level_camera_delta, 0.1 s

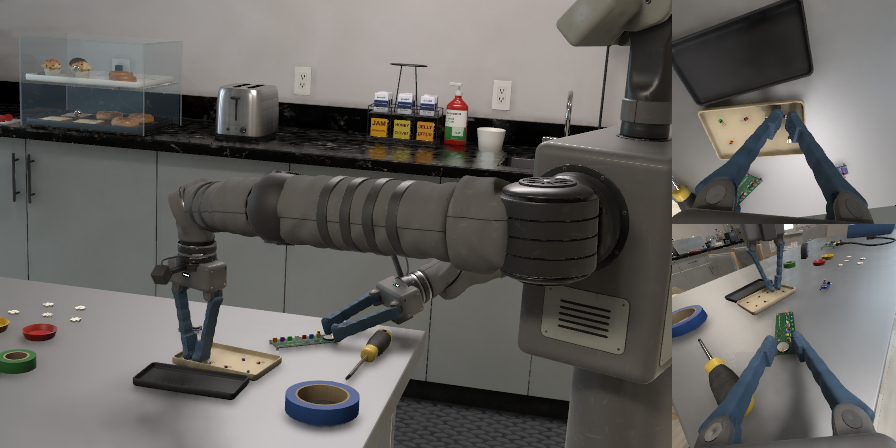R 27 590 1732, -84 33 -42, -45 0 89, 24. L -205 598 1594, 1 100 -1, -77 2 63, 6. Camera 615, 1 22 97, 100 -5 0

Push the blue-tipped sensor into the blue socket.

R501508500500500499500 L500496500500500500502
